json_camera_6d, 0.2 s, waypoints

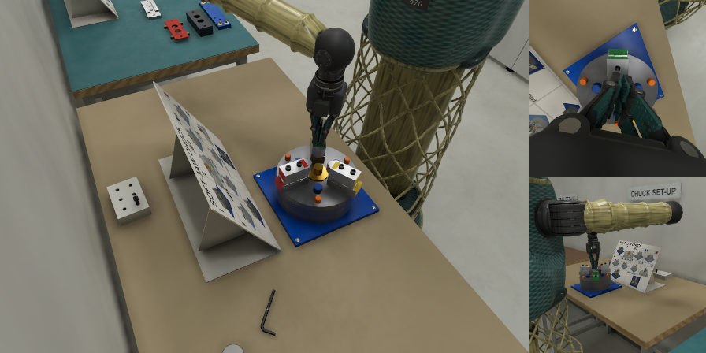R 139 -106 962, 0 66 75, 94 26 -22, 3. Base. Camera 832, 1 -65 -76
{"arm": {"position": [0.139, -0.106, 0.962], "rotation": [0.346, -0.707, 0.617, 0.938, 0.263, -0.224], "gripper": 0.003}, "base": [0.000, 0.000, 0.000]}

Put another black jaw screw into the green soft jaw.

{"arm": {"position": [0.139, -0.106, 0.962], "rotation": [0.706, -0.531, 0.468, 0.708, 0.534, -0.462], "gripper": 0.000}, "base": [0.000, 0.000, 0.000]}
